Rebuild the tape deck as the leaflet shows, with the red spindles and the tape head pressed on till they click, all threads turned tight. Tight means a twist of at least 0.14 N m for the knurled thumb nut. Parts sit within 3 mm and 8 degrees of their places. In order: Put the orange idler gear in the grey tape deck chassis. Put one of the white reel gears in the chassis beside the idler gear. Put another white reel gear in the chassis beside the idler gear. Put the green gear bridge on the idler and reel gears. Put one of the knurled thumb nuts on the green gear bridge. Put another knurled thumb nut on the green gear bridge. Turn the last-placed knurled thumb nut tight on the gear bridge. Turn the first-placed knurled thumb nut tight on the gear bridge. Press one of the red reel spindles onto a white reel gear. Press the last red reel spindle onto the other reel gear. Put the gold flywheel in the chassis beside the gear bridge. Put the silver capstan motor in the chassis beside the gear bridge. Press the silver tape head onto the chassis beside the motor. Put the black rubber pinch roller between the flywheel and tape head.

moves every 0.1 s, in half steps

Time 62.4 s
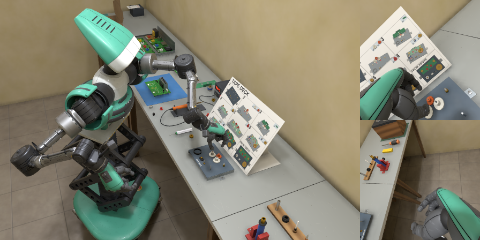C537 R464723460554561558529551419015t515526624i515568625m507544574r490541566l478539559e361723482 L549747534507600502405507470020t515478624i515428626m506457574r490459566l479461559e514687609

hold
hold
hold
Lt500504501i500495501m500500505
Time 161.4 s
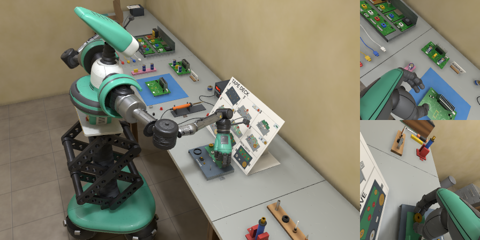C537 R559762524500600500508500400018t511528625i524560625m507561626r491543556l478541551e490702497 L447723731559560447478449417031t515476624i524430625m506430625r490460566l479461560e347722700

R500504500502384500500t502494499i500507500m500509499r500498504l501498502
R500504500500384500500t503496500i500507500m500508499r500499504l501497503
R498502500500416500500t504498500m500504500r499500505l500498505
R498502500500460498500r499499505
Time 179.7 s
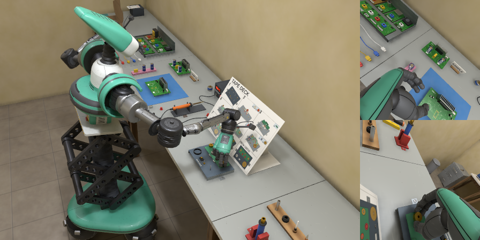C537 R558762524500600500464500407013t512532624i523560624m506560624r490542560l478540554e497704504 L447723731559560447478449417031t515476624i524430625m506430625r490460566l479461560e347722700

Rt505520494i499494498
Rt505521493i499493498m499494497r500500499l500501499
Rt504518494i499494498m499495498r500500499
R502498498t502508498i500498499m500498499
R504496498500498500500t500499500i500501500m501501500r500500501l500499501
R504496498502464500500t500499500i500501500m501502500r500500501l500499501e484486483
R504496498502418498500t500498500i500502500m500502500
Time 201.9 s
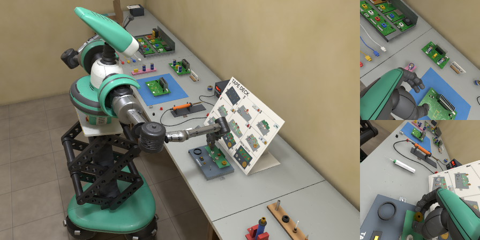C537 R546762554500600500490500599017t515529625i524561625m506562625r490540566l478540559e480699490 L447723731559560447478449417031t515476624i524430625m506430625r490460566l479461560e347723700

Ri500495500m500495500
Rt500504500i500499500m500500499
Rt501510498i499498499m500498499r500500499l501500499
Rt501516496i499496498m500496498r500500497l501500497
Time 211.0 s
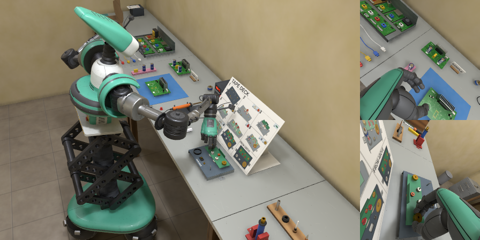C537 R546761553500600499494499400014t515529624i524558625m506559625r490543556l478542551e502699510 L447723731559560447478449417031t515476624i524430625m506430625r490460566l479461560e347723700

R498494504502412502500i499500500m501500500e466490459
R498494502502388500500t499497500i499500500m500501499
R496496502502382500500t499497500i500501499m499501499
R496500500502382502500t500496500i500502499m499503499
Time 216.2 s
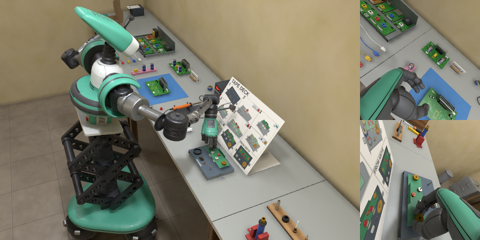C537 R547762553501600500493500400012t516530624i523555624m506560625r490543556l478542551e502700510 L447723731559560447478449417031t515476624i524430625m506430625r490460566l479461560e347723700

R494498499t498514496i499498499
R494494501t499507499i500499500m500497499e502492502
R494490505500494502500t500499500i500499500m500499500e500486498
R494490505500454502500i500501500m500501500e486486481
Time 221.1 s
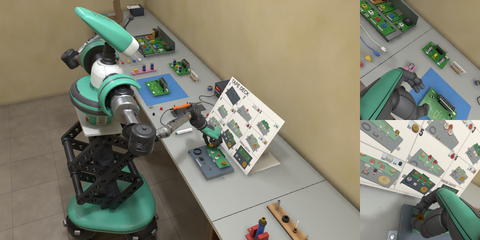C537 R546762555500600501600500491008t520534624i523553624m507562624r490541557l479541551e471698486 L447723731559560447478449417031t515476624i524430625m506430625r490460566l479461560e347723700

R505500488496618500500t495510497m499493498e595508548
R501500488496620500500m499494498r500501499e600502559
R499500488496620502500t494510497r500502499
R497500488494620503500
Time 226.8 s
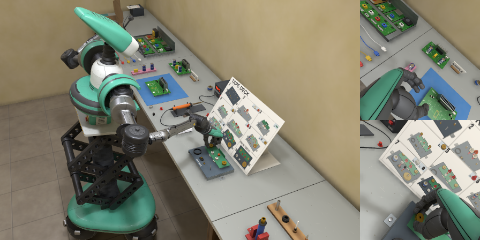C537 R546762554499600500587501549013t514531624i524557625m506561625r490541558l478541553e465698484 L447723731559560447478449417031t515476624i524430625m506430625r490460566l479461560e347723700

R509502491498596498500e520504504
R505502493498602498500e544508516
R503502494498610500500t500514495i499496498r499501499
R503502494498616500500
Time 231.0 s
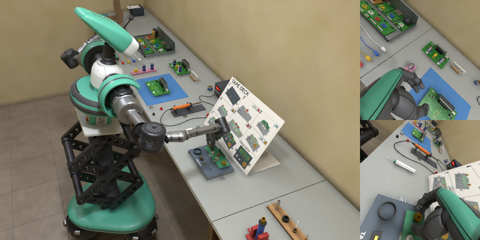C537 R546762554500600500489500599028t515525624i524569626m506568625r490540566l479539559e480699490 L447723731559560447478449417031t515476624i524430625m506430625r490460566l479461560e347722700

Rt500504500i500494499m500496500
hold
Ri500494500m500495500
Rt500503500i500496500m500495500
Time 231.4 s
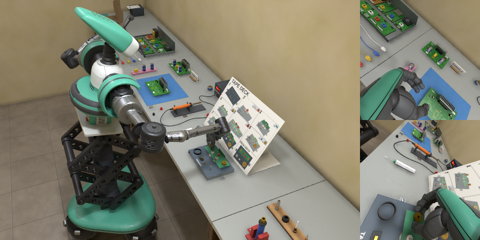C537 R546762554500600500489500599020t515528624i524563625m506564625r490540566l479539559e480699490 L447723731559560447478449417031t515476624i524430625m506430625r490460566l479461560e347722700

Rt500503500i500496500m500495500
Rt500499500i500495500m500495500
Rm500498500
Rt500504499i500499499
Rt501511498i499498499m500497499r500500498l500500498
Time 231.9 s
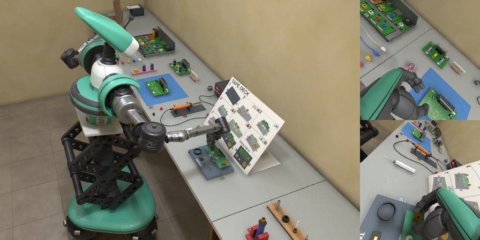C537 R546762554500600500489500599017t515527624i524559626m506560626r490540566l479539559e480699490 L447723731559560447478449417031t515476624i524430625m506430625r490460566l479461560e347722700

Rt501515496i499495497m500494497r500500497
R500500498500524500500l501500497
R500502500498568500500t501514497i499493498m499493497r500500497
R500500502498598500500r500500497l501501497
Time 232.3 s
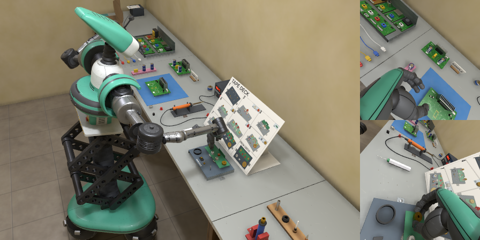C537 R546762554500600500501500600014t515531624i524559625m507560625r490540563l479539557e476699488 L447723731559560447478449417031t515476624i524430625m506430625r490460566l479461560e347722700

R500500500500600500500i498493498e439498473
R502502500500594500500r500500497l500500498
R504502500500590500500m500492497l500500498
R504502500500588500500t503513496r500501497l500500498
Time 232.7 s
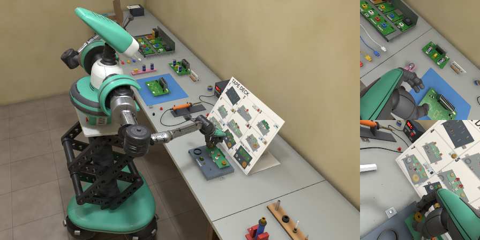C537 R546762554499600499570501571014t514530625i524559625m506559625r490540559l479540554e466698484 L447723731559560447478449417031t515476624i524430625m506430625r490460566l479461560e347723700

R504502498500588498500e498502498
R504502498498594498500m500493497r500501498l500501498
R504502498498598498500
R504502496498606498500
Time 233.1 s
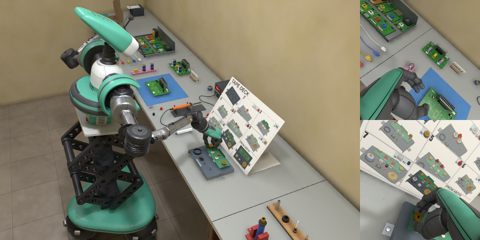C537 R546762554499600500599501515014t515530624i524559625m506559625r490541557l478541552e468698485 L447723731559560447478449417031t515476624i524430625m506430625r490460566l479461560e347722700

R504502496498614498500r499501499l500501499
R502502496498618500500
R501502494498618500500e600502561
R499500494496618500500t502515496i499495499r500502499
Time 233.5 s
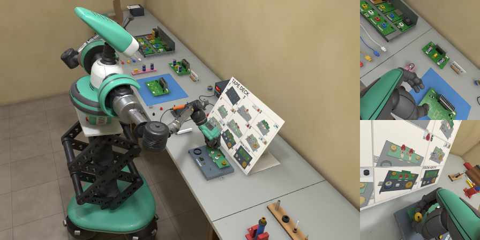C537 R546762553500600502579501439014t515529624i523558625m506559625r490542556l478542551e485700494 L447723731559560447478449417031t515476624i524430625m506430625r490460566l479461560e347722700

R499500494496620500500
R498500496496620502500
R498500496498616502500e556502561
R498500498498580502500
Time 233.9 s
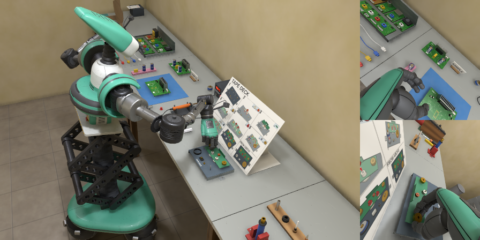C537 R546762553501600501509501400014t514529625i523557625m506558625r490543555l478542551e500700507 L447723731559560447478449417031t515476624i524430625m506430625r490460566l479461560e347722700

R498498498498538502500
hold
hold
R498496502t503514496i499497499m500496498
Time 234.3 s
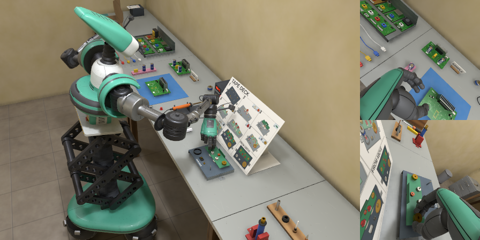C537 R546762553501600500493500400014t514529625i523557625m506559625r490543555l478542551e502700510 L447723731559560447478449417031t515476624i524430625m506430625r490460566l479461560e347722700

R498494504500492502500t501506498i500499499m500498499
R498496502500454502500t500499500i500500499m500500499e486490483
R500496500502412502500t499498500i500500499m500500499
R498496500502388502500t499497500i500501500m500501500
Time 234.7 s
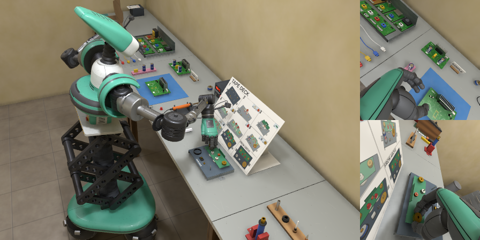C537 R546762553500600500523500403017t514528625i524559625m506560625r490543555l478542551e499699506 L447723731559560447478449417031t515476624i524430625m506430625r490460566l479461560e347722700

R498502498502382500500t500497500i500502500m500502500
R500504500502382500500t500496500i500504500m500505500
R500504500500390500500i499508500m500507500r500499502l500499501
R500502500500428500500t501499500i500507500r500498506l501498505
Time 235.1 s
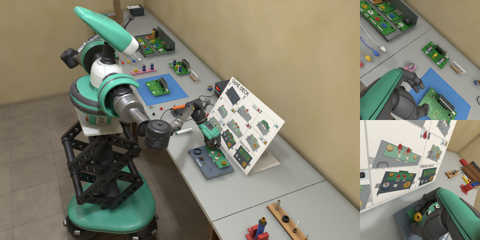C537 R546762553500600500587500450025t514524624i524564625m506565625r490543556l478542551e483699492 L447723731559560447478449417031t515476624i524430625m506430625r490460566l479461560e346722700

Rt501501500r500498504l500498504
Rr500498506l501499506
Rm500503501r500499505
Rt500504500i500499501m500500501r500499505l501500504
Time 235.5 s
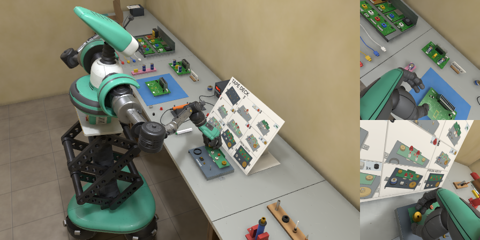C537 R546762553500600500592500461027t515525624i524568625m506566624r490541562l478539556e480699490 L447723731559560447478449417031t515476624i524430625m506430625r490460566l479461560e346722700

Rt500506500i500497501m500497501
R500500500500500500500i500496500
R500502500t500505500i500494500m500495500
Rt500499500i500494500m500495500
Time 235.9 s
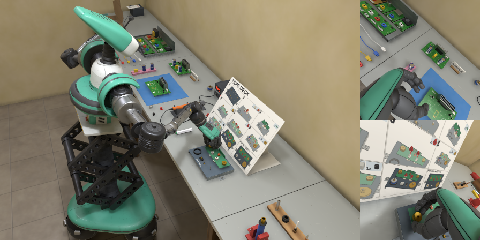C537 R546762553500600500592500461020t515529625i524565625m506563625r490540566l479539559e480699490 L447723731559560447478449417031t515476624i524430625m506430625r490460566l479461560e346722700

Ri500495500m500495500
Ri500499500m500495500
Rt501504499i500498499m500499499
Rt501511498i499496499m500498498r500500499l500500499
Rt501516496i499493498m500495497r500500497l500500497
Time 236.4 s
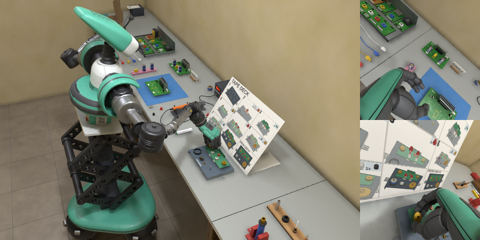C537 R546762553500600500592500461015t515529625i524560625m506559625r490540565l479539559e480699490 L447723731559560447478449417031t515476624i524430625m506430625r490460566l479461560e346722700

R500500500500508500500t501516496i499493498m500494497
R502502500500546500500i499492497m500493497r500500497
R504502500500588500500t501513497i499494498m500494498r500500497l501501498
R504500498498612500500t502511497i499495499l501501498e588494566
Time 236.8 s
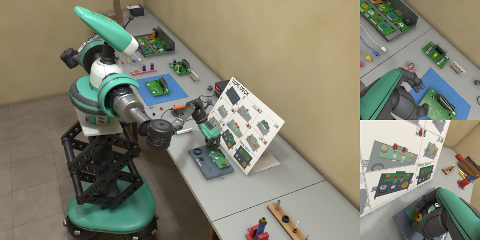C537 R546762553500600501570500428014t513530625i524558625m506559625r490540561l479540556e487699495 L447723731559560447478449417031t515476624i524430625m506430625r490460566l479461560e346722700

R502500498498618500500t503513496r500500497l501501498
R500500496498620500500t505515495m500493497r500501497l500500498
R500500496498612500500t506517495i499496498l500500498
R500500496498572500500r500501498l500500498
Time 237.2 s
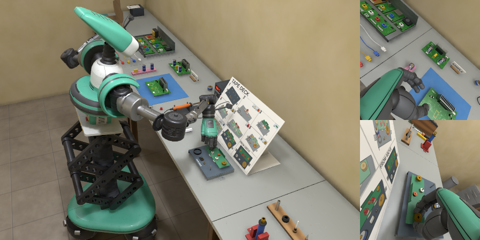C537 R546762553500600500506500400013t512530624i524558625m507559625r490541559l479540553e501699508 L447723731559560447478449417031t515476624i524430625m506430625r490460566l479461560e347722700

R500500498498530500500m499493497r500501498l500501498
Rt507516496
R502498496
Rt505512497i499496499m500495498r500501499
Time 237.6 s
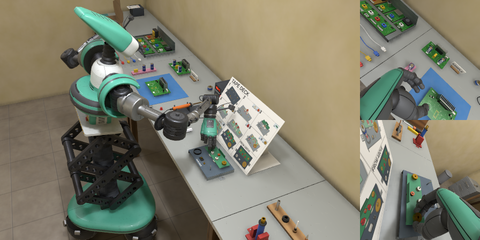C537 R546762553500600500493500400013t513530624i524558625m506558625r490541557l478541551e502700510 L447723731559560447478449417031t515476624i524430625m506430625r490460566l479461560e347722700

R502496500t501504499i500499499m500498499r500501500
R502494504500494500500t499500500i500501500m500501500r500500501
R502494504502454500500t500499500i500501500m500502500r500499501
R502496502502412502500t500498500i500502500m500502500e464488455
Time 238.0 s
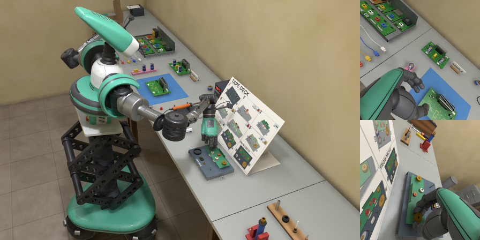C537 R546761554500600500514500401017t512528624i524560625m506561626r491541557l478541551e501700509 L447723731559560447478449417031t515476624i524430625m506430625r490460566l479461560e347722700

R500500500502388502500t500497500i500502500m500501499
R498502500502384500500t500494499i500507500m500506499r500500501l500499501
R498504500502384500500t502497500m500507500r500498503
R500504500500390500500t502499500i500506500r500499506l500498505
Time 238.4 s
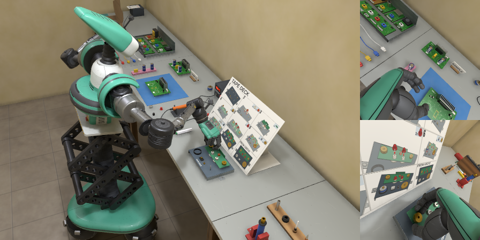C537 R546762554499600500581501442028t513524624i524566625m506567625r491540559l478540552e488699495 L447723731559560447478449417031t515476624i524430625m506430625r490460566l479461560e347722700

R500502500500428498500t502501500m500502500l500499504
Rm500501500
R502502502502494500500t501501500i499501501m501502501r500500502l501500502
Rm501503501r500500502
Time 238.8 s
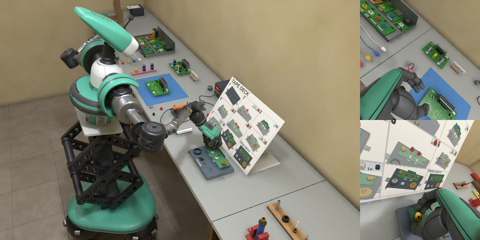C537 R546762554500600500592499462027t514525624i524569625m506566624r491540564l479539557e480699490 L447723731559560447478449417031t515476624i524430625m506430625r490460566l479461560e346722700

Rl500500502
Rt501502500i500497500m500500501r499500502l500500503
Rt500504500i500494500m500497501
Rm500496501
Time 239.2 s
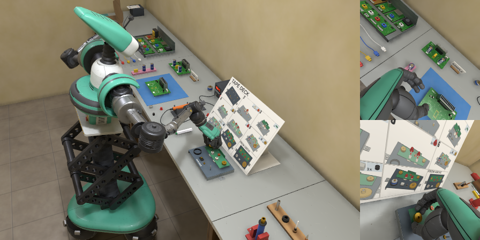C537 R546762554501600500592499462022t515527624i524565626m506564625r490540566l479539560e480699490 L447723731559560447478449417031t515476624i524430625m506430625r490460566l479461560e346722700

Rt500504500i500494500m500495500
Rt500499500i500494500m500494500
Ri500493500m500494500
Rt500502499i500498499m500499499
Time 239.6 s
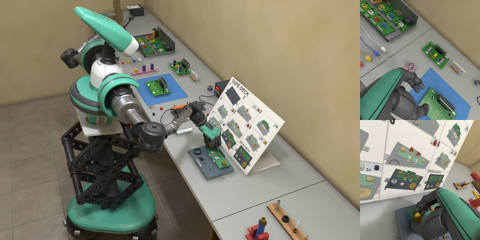C537 R547762554501600500592499462017t515526624i524559626m507559626r490540566l479539560e480699490 L447723731559560447478449417031t515476624i524430625m506430625r490460566l479461560e347722700

Rt501514497i499496498m499495497r500500498l500500499
Rt503526491i498492496m499490494r500500497l501500497
Rt503532488i498487495m499486493
Rr500500497l501501497
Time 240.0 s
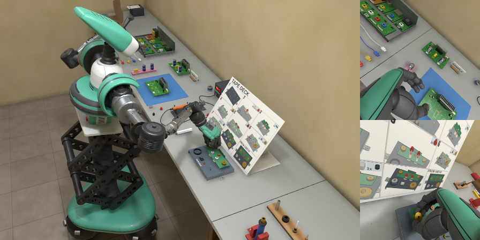C537 R546762554500600500592500462013t515531624i524558625m506559625r490540564l479539557e480699490 L447723731559560447478449417031t515476624i524430625m506430625r490460566l479461560e347722700

R502500500i498487495m499485493r500500497l501500498
R504500498500508500500l500500498
R504500498500546500500r500500497l500500498
R504500496500590500500
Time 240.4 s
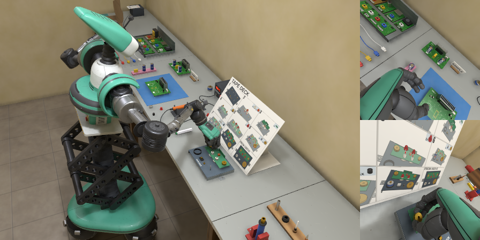C537 R546762554500600501583500444011t514531624i524557625m504558625r490540560l479540554e483699492 L447723731559560447478449417031t515476624i524430625m506430625r490460566l479461560e346722700

R501500494498614500500r500501497l500501498e588494568
R501500494498618500500
R499500494496620500500
R497498494496612500500t509530488i497490496r500501498l500501498
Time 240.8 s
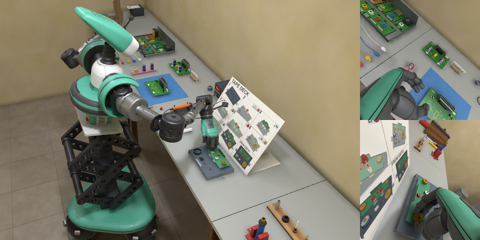C537 R546762554500600501526501403011t509531623i524556624m504558625r490540558l478541553e498699505 L447723731559560447478449417031t515476624i524430625m506430625r490460566l479461560e347722700

R497498494498574500500
R500498496
R500498496500508500500t513529488r500502499
hold
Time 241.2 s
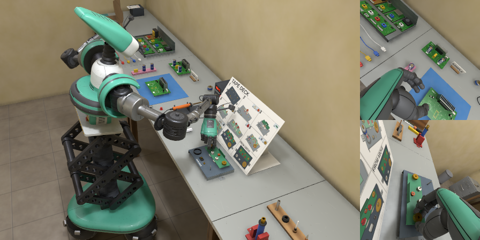C537 R546762553500600500493500400010t508532623i524557625m504557624r490542556l478542551e502700509 L447723731559560447478449417031t515476624i524430625m506430625r490460566l479461560e347722700

Rt515530488i497488495
Rt512523492i498491496m501491495
R500496500t504508498i499497499m501497499
R500494504500494500500t499500500i500501500m500501500r500499500
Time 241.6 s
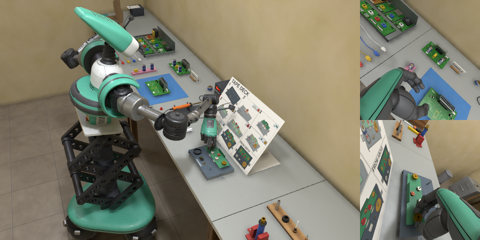C537 R546762553500600500493500400011t508531623i525558625m504558625r490543556l478542551e502700510 L447723731559560447478449417031t515476624i524430625m506430625r490460566l479461560e347722700

R502494502500456500500t499499500i500501500
R502496502500412500500t500498500i500501500m499501499e466488459
R500498500500388500500t500498499i500502499m500501499
R498500500502384500500t501495500i500506500m500506500r500500501l500499501
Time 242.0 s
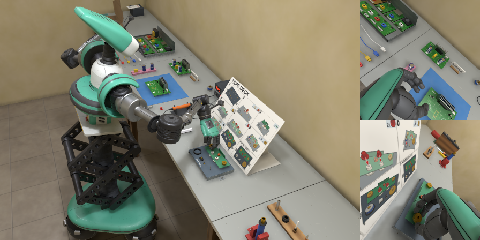C537 R546761554500600500552500414016t507528623i525560624m504560624r490542556l478542551e496698503 L447723731559560447478449417031t515476624i524430625m506430625r490460566l479461560e347722700

R500504500502384502500t504495500i499508500m501509500r500499502l500500503
R500504500500390500500t506497501i499507501m502507501r500499506l500499503
R500502500500428498500r500499504l501497504
Rt504501501l501498505
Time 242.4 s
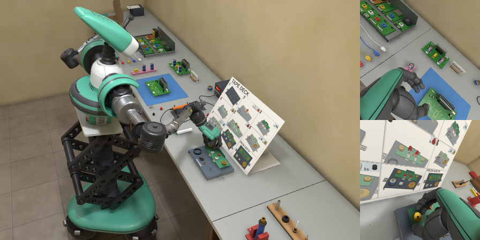C537 R546762553500600499591499459027t513524624i524567625m505567625r490541561l478540555e481699490 L447723731559560447478449417031t515476624i524430625m506430625r490460566l479461560e347722700

R502500502502494500500i500501500r500500502l500500503
Rm501503500l500501503
R502502500m502504501r500500502
Rt500503500i500498500m501500501r500500504l501499502
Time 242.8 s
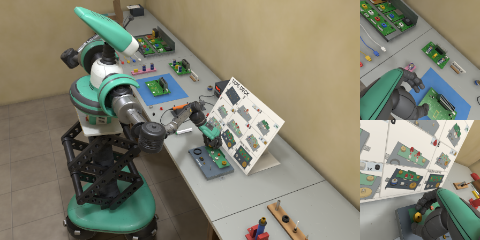C537 R546762554501600500592499462026t515525624i524568625m506565624r490541563l478540559e480699490 L447723731559560447478449417031t515476624i524430625m506430625r490460566l479461560e347722700

Rt500506500i500496500m501498501
Ri500496500m500496501
Rt500505500i500496500m500495500
Rt501500500i500496500m500495500
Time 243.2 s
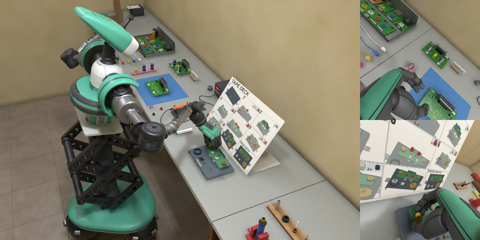C537 R546762554501600500592500462019t514529625i524563625m506561626r490541566l479539560e480699490 L447723731559560447478449417031t515476624i524430625m506430625r490460566l479461560e347722700

Ri500496500m500494499
Ri500495500m500500499
Ri500495500
Ri500495500m500501500
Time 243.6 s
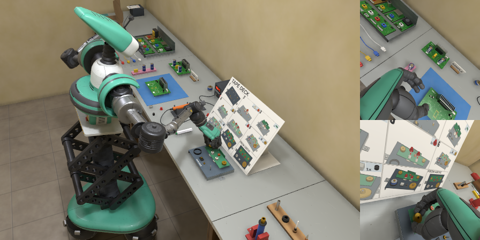C537 R547762554501600500592499462017t515527625i524558626m506561625r490541566l479539560e480699490 L447723731559560447478449417031t515476624i524430625m506430625r490460566l479461560e347722700

Rt500503499i500499500
Rt501516496i499494498m499494498r500500498l500501499
Rt503529490i497489495m499488495r500500497l501500497
Rt504536484i497483492m499484492
Rr500500497l501500497
